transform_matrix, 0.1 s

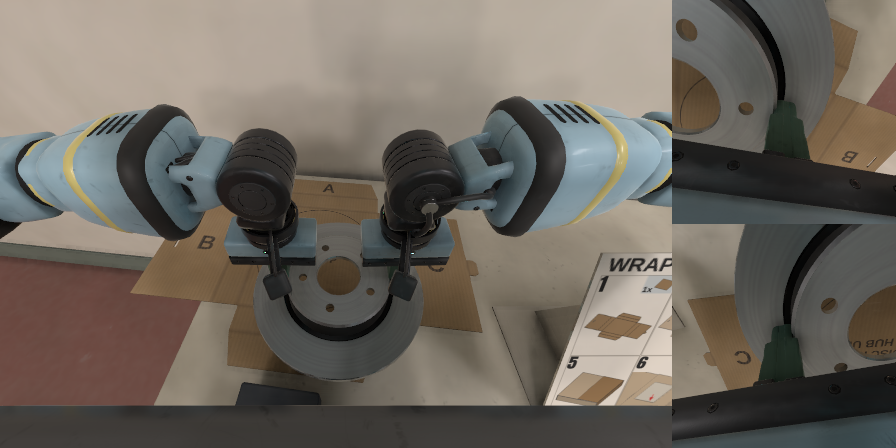R 387 -94 153, -1 -5 -100, 1 100 -5, 0. L 388 87 154, -1 5 -100, -1 100 5, 0. Base. Head 0 50. Camera 180 1 537, 64 0 -77, 0 -100 0
right matrix: -1.000 0.007 -0.013 0.387 0.007 0.999 -0.052 -0.094 0.013 -0.052 -0.999 0.153; gripper: 0.000
left matrix: -1.000 -0.013 -0.009 0.388 -0.014 0.999 0.051 0.087 0.009 0.051 -0.999 0.154; gripper: 0.000
base: 0.000 0.000 0.000
head: 0.000 0.874

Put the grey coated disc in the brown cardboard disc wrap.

right matrix: -1.000 0.000 0.003 0.386 0.000 1.000 0.000 -0.080 -0.003 0.000 -1.000 0.167
left matrix: -1.000 -0.012 0.002 0.387 -0.012 1.000 -0.004 0.071 -0.002 -0.004 -1.000 0.169
